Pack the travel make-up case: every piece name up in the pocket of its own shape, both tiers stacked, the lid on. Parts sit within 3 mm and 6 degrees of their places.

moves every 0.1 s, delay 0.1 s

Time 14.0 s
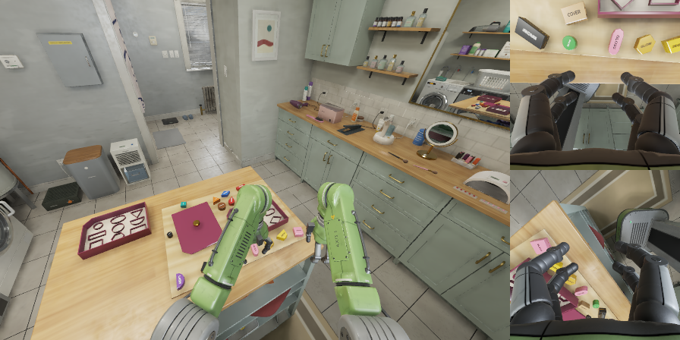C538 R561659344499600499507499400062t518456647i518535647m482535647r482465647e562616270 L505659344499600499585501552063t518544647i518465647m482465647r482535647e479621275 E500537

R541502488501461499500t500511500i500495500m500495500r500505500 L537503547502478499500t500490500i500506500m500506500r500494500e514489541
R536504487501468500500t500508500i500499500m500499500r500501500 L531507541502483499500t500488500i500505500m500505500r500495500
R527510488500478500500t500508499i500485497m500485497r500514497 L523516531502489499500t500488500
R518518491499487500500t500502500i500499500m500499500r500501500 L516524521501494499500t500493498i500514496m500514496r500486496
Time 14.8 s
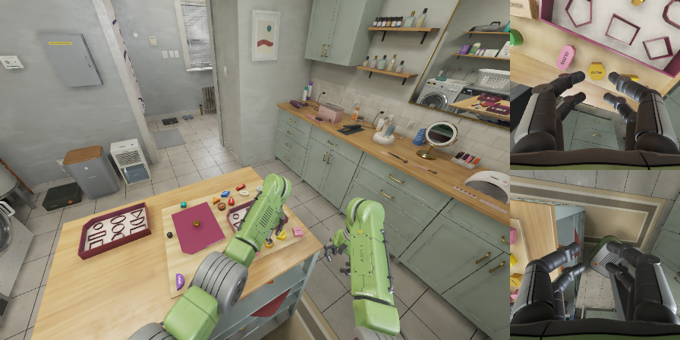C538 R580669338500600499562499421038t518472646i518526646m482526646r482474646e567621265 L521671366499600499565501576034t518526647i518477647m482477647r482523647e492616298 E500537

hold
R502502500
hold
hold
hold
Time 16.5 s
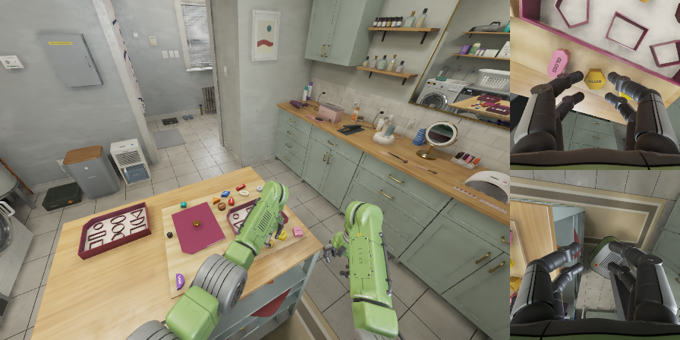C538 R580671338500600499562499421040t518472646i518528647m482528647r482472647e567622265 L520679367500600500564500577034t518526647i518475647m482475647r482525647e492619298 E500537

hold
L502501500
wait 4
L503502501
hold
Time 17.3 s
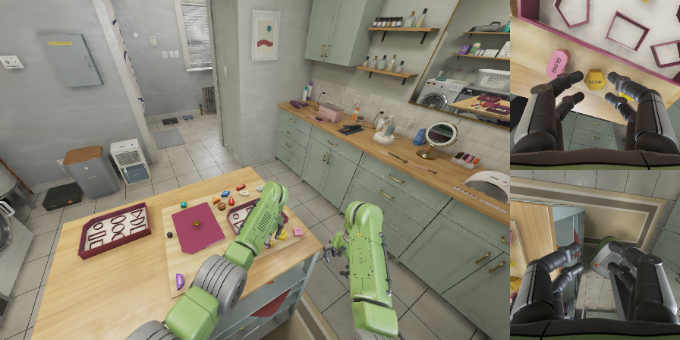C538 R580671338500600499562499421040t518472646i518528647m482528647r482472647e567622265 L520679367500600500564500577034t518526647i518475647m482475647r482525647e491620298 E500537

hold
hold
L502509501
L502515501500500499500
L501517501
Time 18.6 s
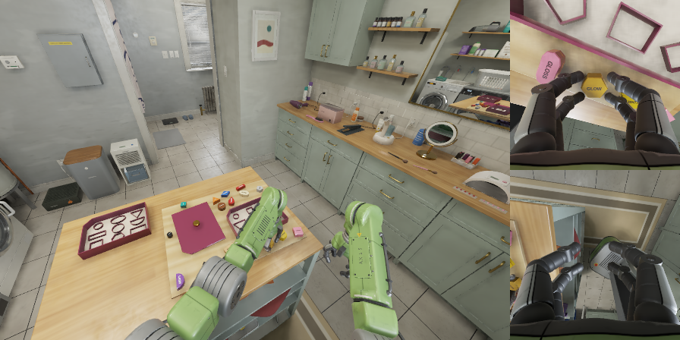C538 R580671338500600499562499421040t518472646i518528647m482528647r482472647e567622265 L521685367501600500564500577030t518523647i518477647m482477647r482523647e491622298 E500537

Lt500495500i500505500m500505500r500495500
Lt500495500
Lt500498499i500505498m500505498r500495498
Lt500498498i500506497m500506497r500494497
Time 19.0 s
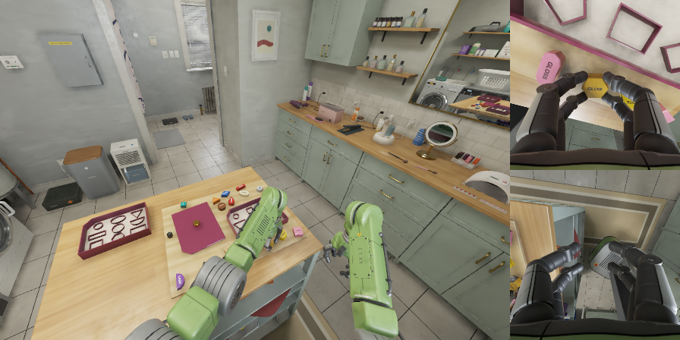C538 R580671338500600499562499421040t518472646i518528647m482528647r482472647e567622265 L521685367501600500564500577020t518518647i518482647m482482647r482518647e491622298 E500537

hold
L502498501
L502491501i500504499m500504499
L502482501
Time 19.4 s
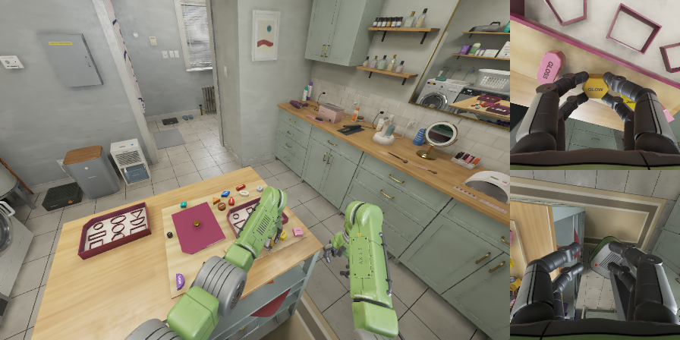C538 R580671338500600499562499421040t518472646i518528647m482528647r482472647e567622265 L521684367501600500564500577019t518519646i518483646m482483646r482518646e491622298 E500537

L501473501
R498501500500499500500 L496471503
R492501500500497500500e492502500 L487476507500498501500m500505499
R481500501500494500500 L474486512500497501500t500497500r500494499
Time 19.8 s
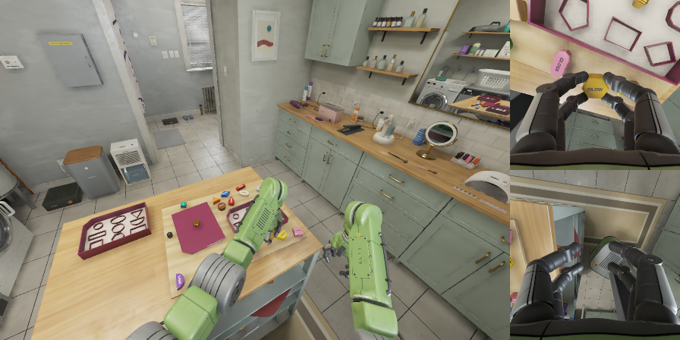C538 R580671339500600499562499422040t518472646i518528647m482528647r482472647e567622265 L519673368501600500564499577020t518519646i518483646m482483646r482518646e491619299 E500537

R467501501500490501500 L461495517500496500500
R452501502500487501500 L448500519499495500500m500505498r500494498
R439502502500484501500 L439501520500495500500
R432501503500482500500 L434501518500494501500i500505498
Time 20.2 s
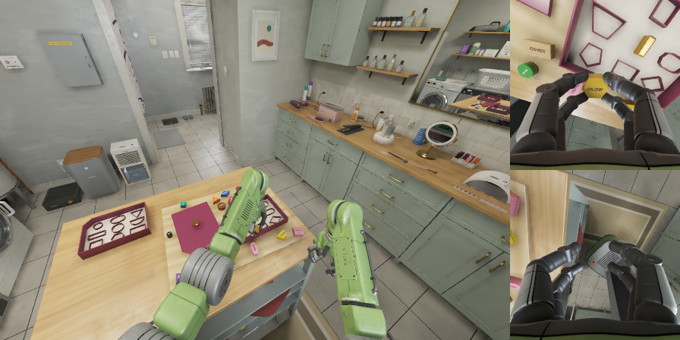C538 R564671339500600499573499432040t518472646i518528647m482528647r482472647e563623264 L501670375501600500559500581019t518518646i518483646m482483646r482518646e484617301 E500537

R430501502500481501500 L432501515500494501500
R430501502500481501500 L432500511500494501500
R429501502500481501500 L432500508500494501500
R429501502501481501500e468500522 L431501503500494501500e471499503
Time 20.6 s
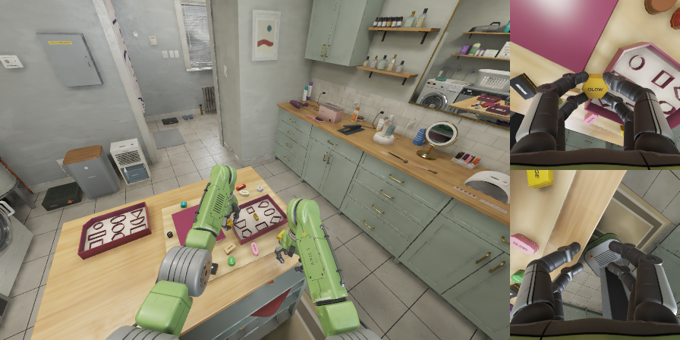C538 R535671340501600499589499454040t518472646i518528647m482528647r482472647e557623265 L473670381501600500552500585019t518518646i518483646m482483646r482518646e472617304 E500537

R429500502501480501500 L430501500500494501500e457497500
R429500502500481502500 L430500496500494500500
R430500502500482502500 L430499492500494500500
R437501501500485501500 L431501487500494501500
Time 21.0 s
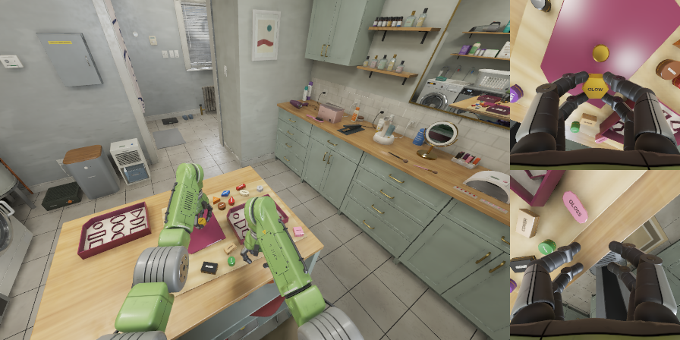C538 R505670341501600499598499479040t518472646i518528647m482528647r482472647e547622272 L444670380501600500545500590019t518518646i518483646m482483646r482518646e459616304 E500537

R447500500501488501500 L432500484500494501500
R462501500501492501500 L433499480500494501500
R477504500501496502500 L435499476500494501500
R490506499 L436499472500494501500
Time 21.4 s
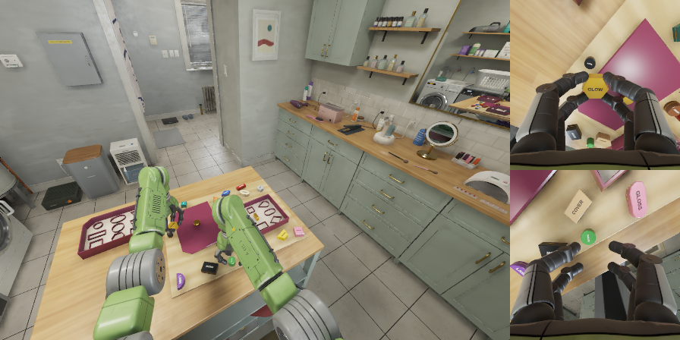C538 R485671342501600499600499494040t518472646i518528647m482528647r482472647e536620279 L416671374501600500537500593019t518518646i518483646m482483646r482518646e447616300 E500537

R499506499 L437499469500494501500
L439500466500494501500
R503503499500500500500 L441500462500494501500
L442500459499494501500
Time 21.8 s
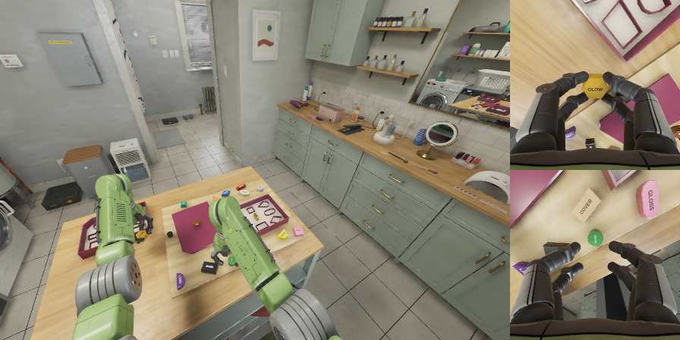C538 R483673342500600500600500495040t518472646i518528647m482528647r482472647e534620279 L389670362500600501528499596019t518518646i518483646m482483646r482518646e435616295 E500537

L444500456499494501500
L446499453499494501500
L450500449500494500500
L452499447500494500500
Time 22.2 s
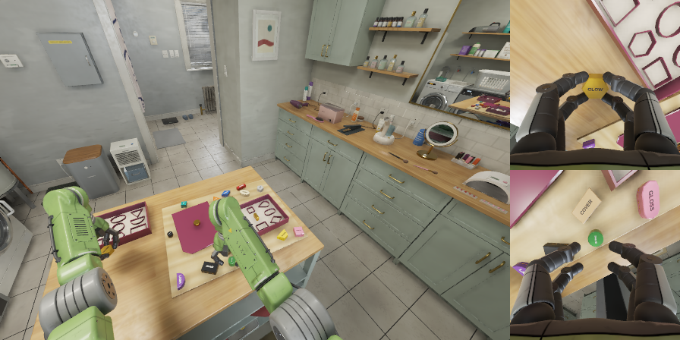C538 R483673342500600500600500495040t518472646i518528647m482528647r482472647e535620280 L366670344500600500520500598019t518518646i518483646m482483646r482518646e424616287 E500537

L455500444500494501500
L458499442499494501500
L461500439499494501500
L464500438499494501500
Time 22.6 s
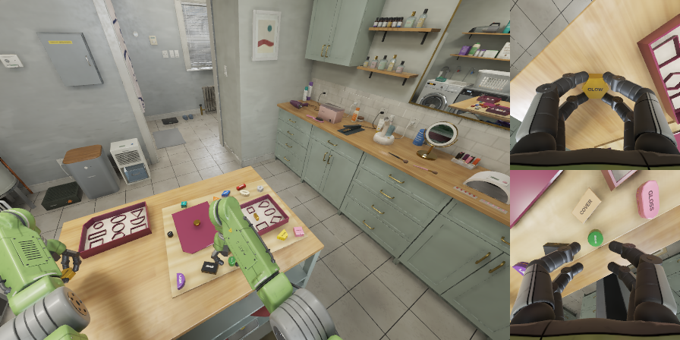C538 R483673342500600500600500495040t518472646i518528647m482528647r482472647e535621280 L346670322500600500511500599019t518518646i518483646m482483646r482518646e416615278 E500537

L467501436499494501500
L471500435499495500500
L475499435500495500500
L481499441500496501500
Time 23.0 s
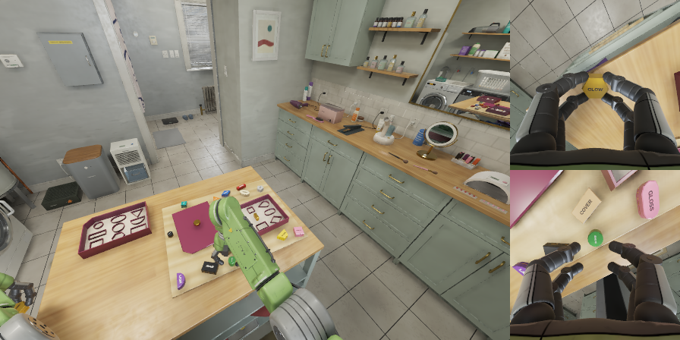C538 R483673342500600500600500495040t518472646i518528647m482528647r482472647e535620280 L332670297500600500503500600019t518518646i518483646m482483646r482518646e409615267 E500537

L487499451499497501500
L492498465499498501500t500496498i500504499
L496497479
L500496490
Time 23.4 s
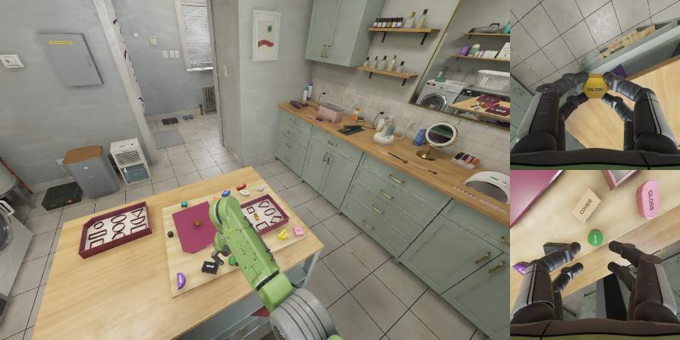C538 R484673343500600500600500495040t518472646i518528647m482528647r482472647e535621280 L326672279501600500499500600019t518518646i518483646m482483646r482518646e406615258 E500537

hold
hold
hold
R502501498500501500500
R502503498500503500500
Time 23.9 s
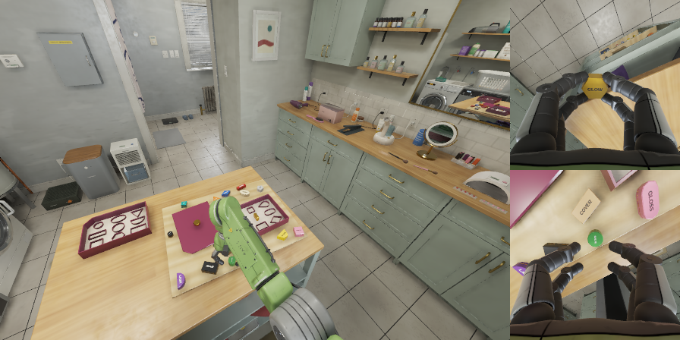C538 R484673343500600500600500495040t518472646i518528647m482528647r482472647e535620280 L326672278501600500499500600019t518518646i518483646m482483646r482518646e406615257 E500537

R503507498500505500500
R503510498500505501500
R503511498
R502508498500502500500
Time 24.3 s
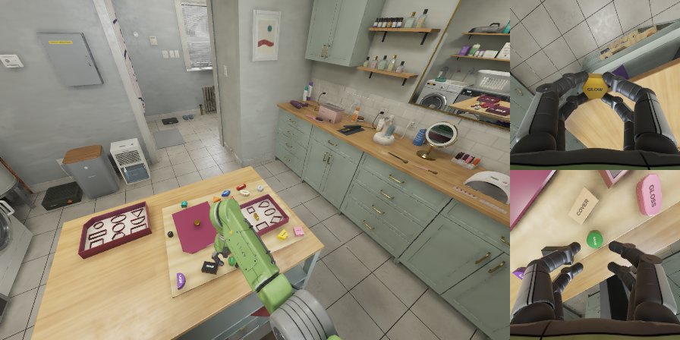C538 R484676342500600500599500489040t518472646i518528647m482528647r482472647e535622280 L326672278501600500499500600019t518518646i518483646m482483646r482518646e406615257 E500537

R502505498
L502495498
hold
hold
hold
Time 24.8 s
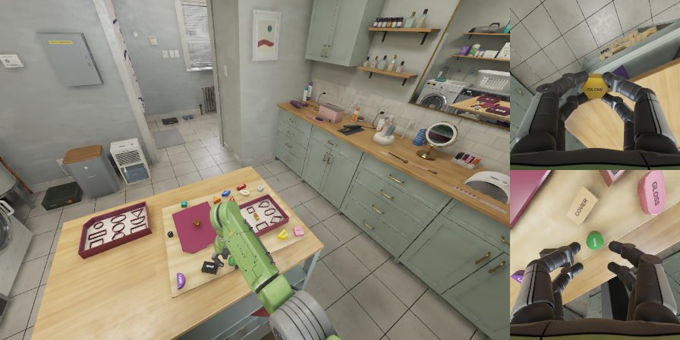C538 R483677342500600500599500487040t518472646i518528647m482528647r482472647e535623280 L326672278501600500499500600019t518518646i518483646m482483646r482518646e406615257 E500537

R503502499500498500500
R503505499500497500500
R503510498501496501500 L502494498
R503514498501496501500
R504515498500497500500
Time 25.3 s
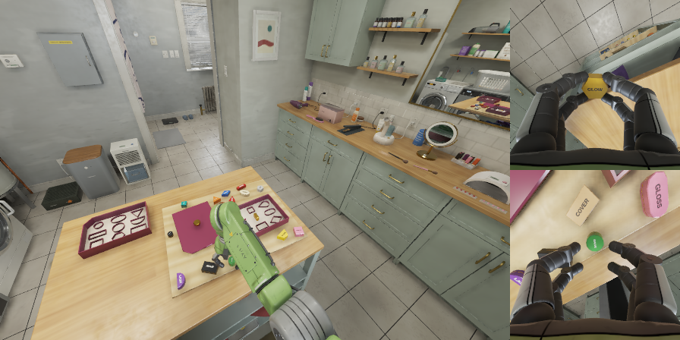C538 R484679343500600500600500491040t518472646i518528647m482528647r482472647e535624280 L326672278501600500499500600019t518518646i518483646m482483646r482518646e406615257 E500537

R503511499500498500500
R503507499
hold
hold
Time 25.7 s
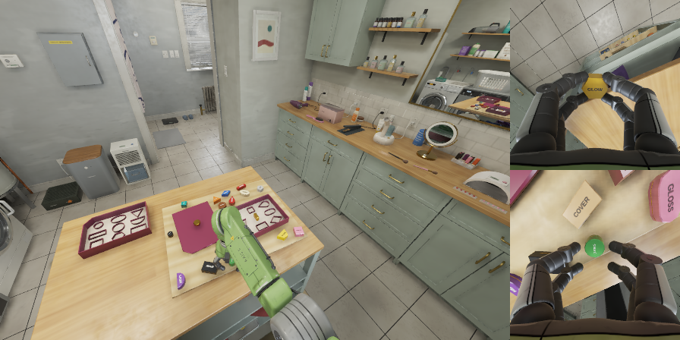C538 R484683343500600500600500494040t518472646i518528647m482528647r482472647e535625279 L325672278501600500499500600019t518518646i518483646m482483646r482518646e406615257 E500537

hold
Rt500505500i500495500m500495500r500505500 L502494499
Rt500509500
Rt500504500i500495500m500495500r500505500
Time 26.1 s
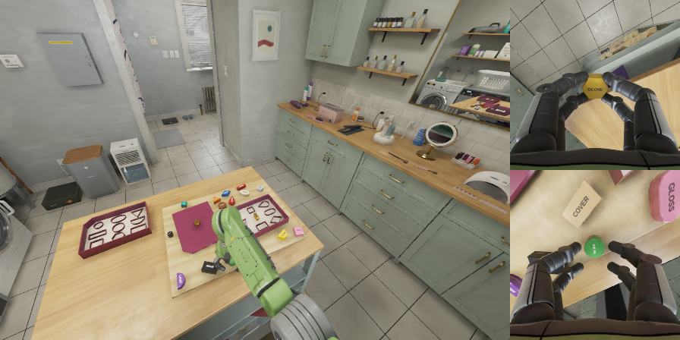C538 R484683343500600500600500494036t518474646i518526647m482526647r482474647e535626279 L325671278501600500499500600019t518518646i518483646m482483646r482518646e406615257 E500537

Rt500504500i500495500m500495500r500505500
Rt500503500i500495500m500495500r500505500
Ri500496499m500496499r500504499
Rt500504499i500494498m500495498r500505498
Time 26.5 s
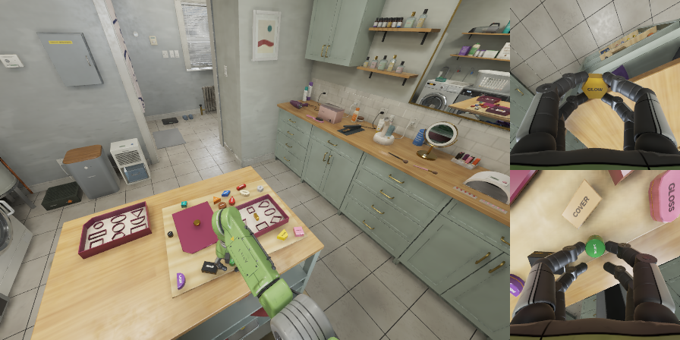C538 R484683343500600500600500494027t518479647i518522647m482520647r482480647e535626279 L325671278501600500499500600019t518518646i518483646m482483646r482518646e406615257 E500537

hold
R502498498t500506498i500492498m500495499r500505499 L502491498
R502492499i500493498 L502486498
R502482499r500502500 L502482498
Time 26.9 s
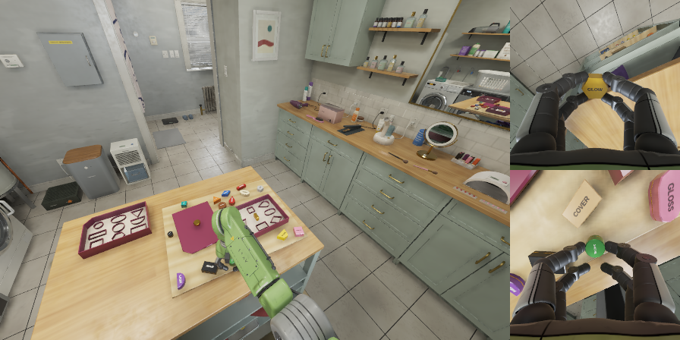C538 R484683342500600500600500494025t518480646i518521646m482516645r482485645e535626279 L325671278501600500499500600019t518518646i518483646m482483646r482518646e406614257 E500537

R503472498 L501480498501500503500
R505468499500503500500 L501483499
R509469500500508500500 L500487498
R516477503499516500500
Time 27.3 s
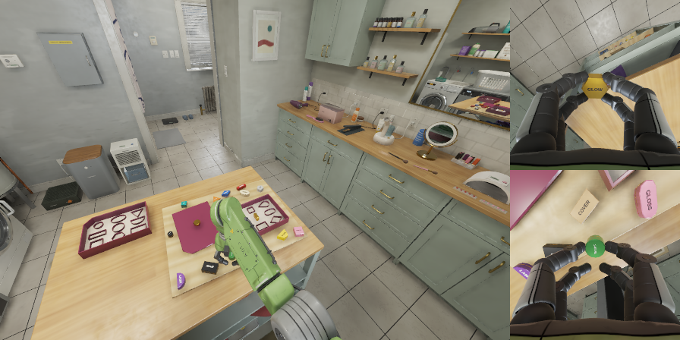C538 R485671343500600501600501492025t518480646i518521646m482514645r482486645e535621279 L325666278500600500499500600019t518518646i518483646m482483646r482518646e406613257 E500537

R524488506499526500500
R532497509499535500500
R539500511500543500500 Lt500498499i500506498
R543501512500548500500
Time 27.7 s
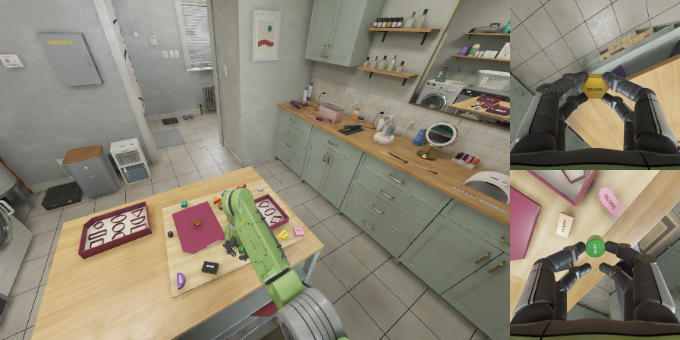C538 R494666346499600500588501453025t518480646i518521646m482514645r482486645e539620280 L325666278500600500499500600019t518518646i518483646m482483646r482518646e406612257 E500537

R545501512500549500500
R545501512499549500500
R545501513499549499500
R545501514499550499500
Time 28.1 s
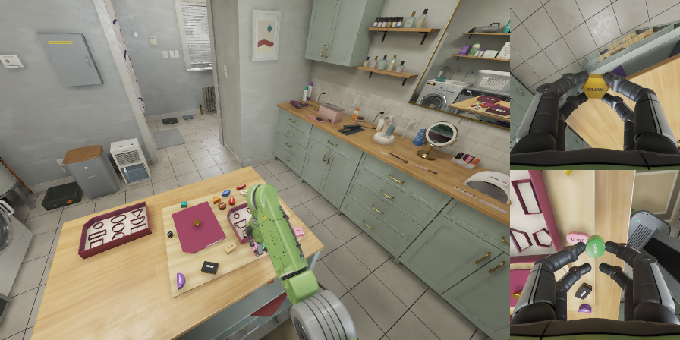C538 R511666352499600500538501407025t518480646i518521646m482514645r482486645e545624281 L325666278500600500499500600019t519518645i518483646m482483646r482518646e405612257 E500537

R544501514500550499500
R544501513500547500500
R542501512500543500500
R538501510500536500500
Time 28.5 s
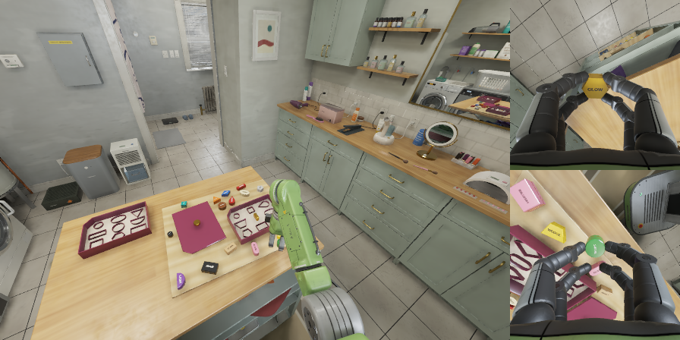C538 R529666357499600500471500404025t518480646i518521646m482514645r482486645e552626284 L324666278500600500499500600019t519518645i518483646m482483646r482518646e405612257 E500537

R531501508500527499500
R522501505500517499500
R513501503500508499500
R506501501
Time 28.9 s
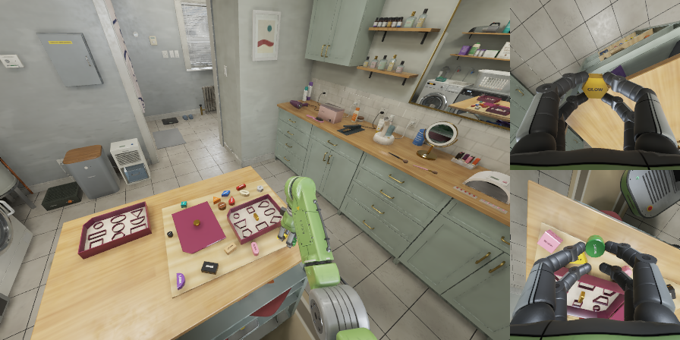C538 R540666361500600500440500420025t518480646i518521646m482514645r482486645e556627287 L324665278499600500499500600019t519518645i518483646m482483646r482518646e405612257 E500537

R503501500
hold
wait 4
L502494498
hold
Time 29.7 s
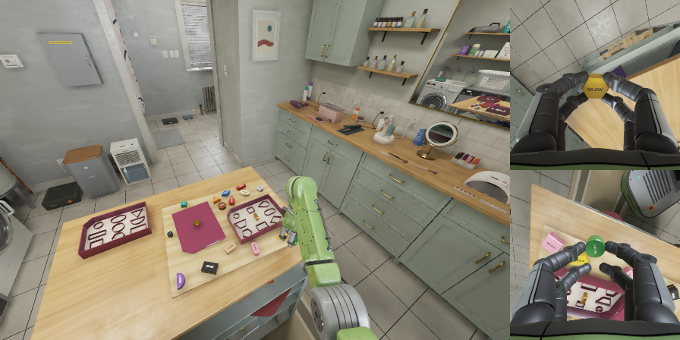C538 R541666361501600500439501420025t518480646i518521646m482514645r482486645e556627288 L324665278499600500499500600019t519518645i518483646m482483646r482518646e405612257 E500537

L502494497
hold
L503495498
hold
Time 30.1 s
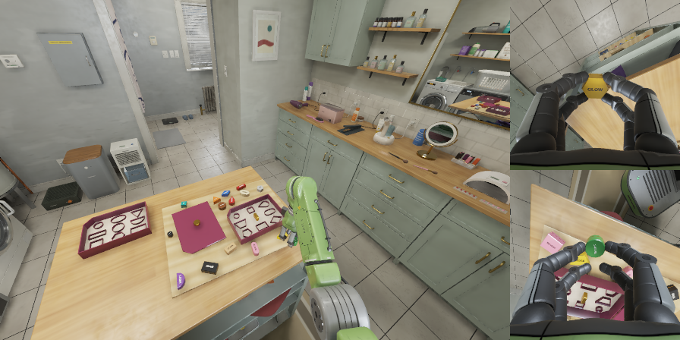C538 R541666361501600500439501420025t518480646i518521646m482514645r482486645e556627288 L324665277500600500499500600019t519518645i518483646m482483646r482518646e405612257 E500537

B498502496
B493506489
B487511479
B480517469
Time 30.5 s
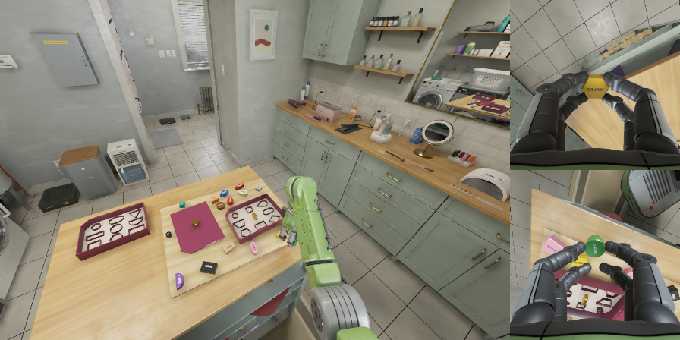C538 R540666361500600500439500420025t518480646i518521646m482514645r482486645e555627288 L324664277499600500499500600019t519518645i518483646m482483646r482518646e404612256 E500537

B475522460
L502506499 B468527450
L499508505499501499500 B463533440
B460537435
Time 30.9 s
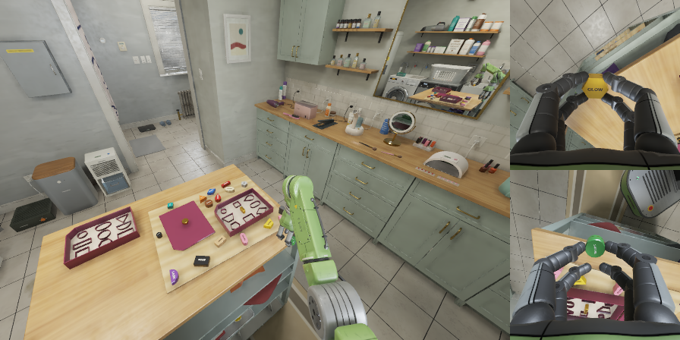C537 R535666364500600501439500420025t518480646i518521646m482514645r482486645e548627297 L319663280498600501499499600019t519518645i518483646m482483646r482518646e396611262 E500537

L496505505 B459540430
B456542425
L504498501 B453544420
L506497500 B451546416
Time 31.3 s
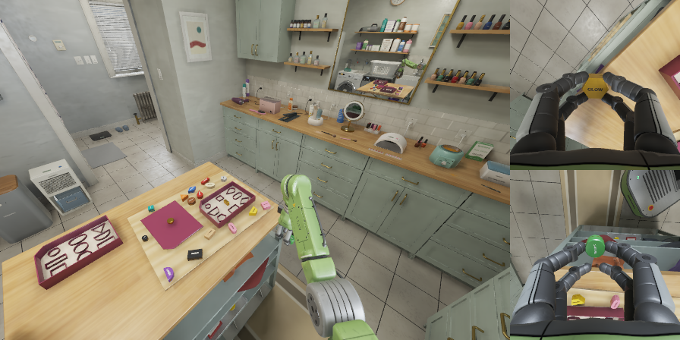C537 R537666365501600500440501420025t518480646i518521646m482514645r482486645e551626298 L320665281499600500500500600019t519518645i518483646m482483646r482518646e400610262 E500537

B450547413
L497501496 B450547414
B449548415
L491505493 B449548417
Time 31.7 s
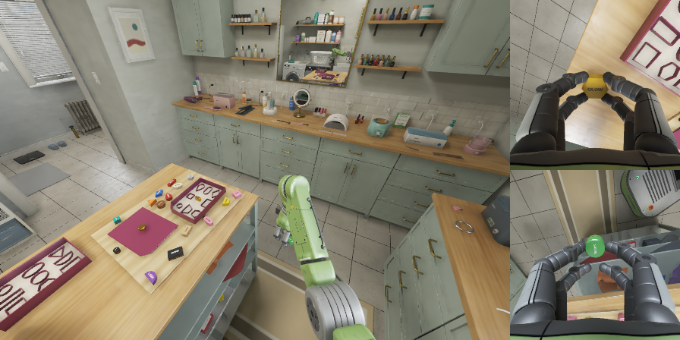C538 R531667360500600500439500420025t518480646i518521646m482514645r482486645e542626291 L314663277498600500500500600019t519518645i518483646m482483646r482518646e389609255 E500537

L495502496 B451546419
B453543423
B457540427
B461537433
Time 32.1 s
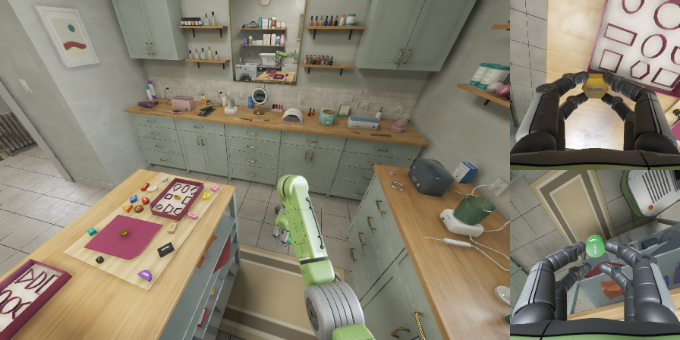C537 R532666362501600500439501420025t518480646i518521646m482514645r482486645e546626294 L316665278499600501500499600019t519518645i518483646m482483646r482518646e392609259 E500537

B465533440
L501500499 B468528448
B473523457
B479518466
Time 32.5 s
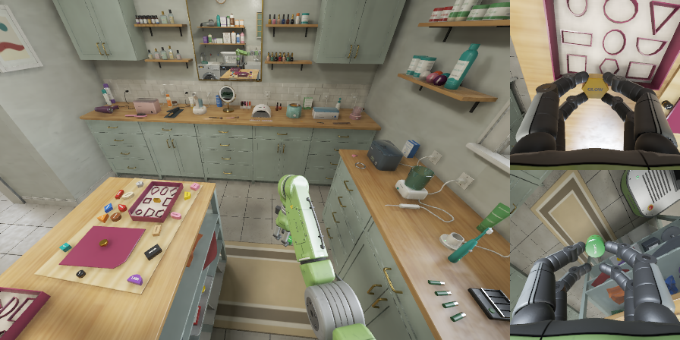C538 R532666361501600500439500420025t518480646i518521646m482514645r482486645e545626291 L316665278499600500500500600019t519518645i518483646m482483646r482518646e391609258 E500537

B485513475
B491508485
hold
hold
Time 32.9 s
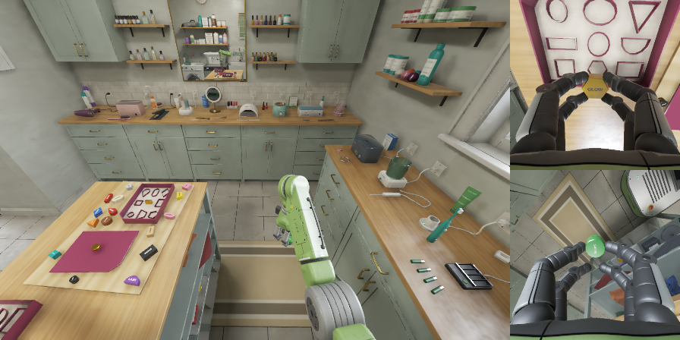C538 R532666362501600500439501420025t518480646i518521646m482514645r482486645e546626289 L316664278499600500500500600019t519518645i518483646m482483646r482518646e391609258 E500537

hold
hold
hold
hold
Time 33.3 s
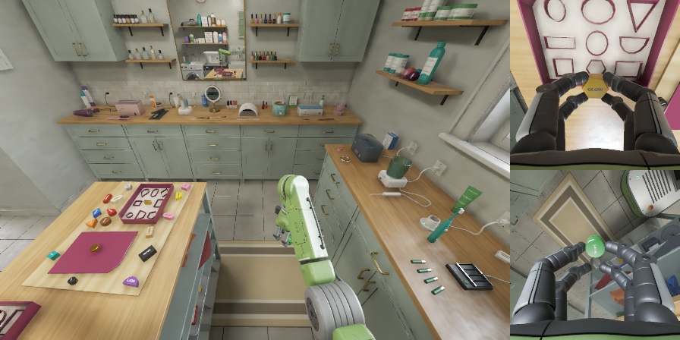C538 R532666361501600500439500420025t518480646i518521646m482514645r482486645e545626288 L315664277499600500500500600019t519518645i518483646m482483646r482518646e390609257 E500537

E511506
E533519
E555531
E562535
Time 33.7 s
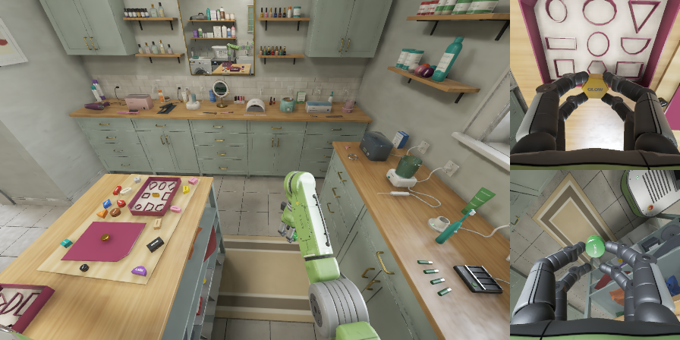C540 R540665359501600500434500425025t518480646i518521646m482514645r482486645e549625286 L319664290499600500506500600019t519518645i518483646m482483646r482518646e393608265 E504539

E546526
hold
hold
hold
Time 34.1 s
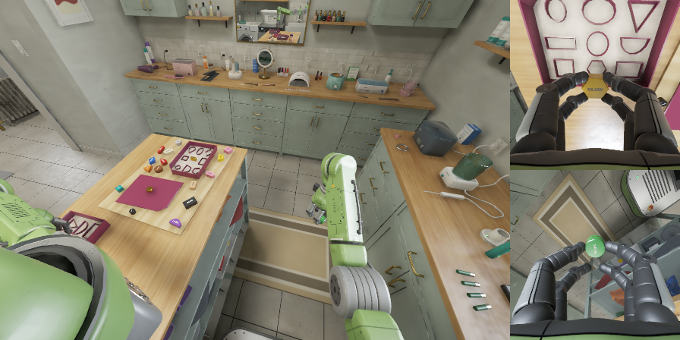C546 R564663351501600500421500438025t518480646i518521646m482514645r482486645e558623277 L333661323499600500525500597019t519518645i518483646m482483646r482518646e401606286 E515545

hold
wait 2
L501508501500499500500
L500518502500499499500
L500523502
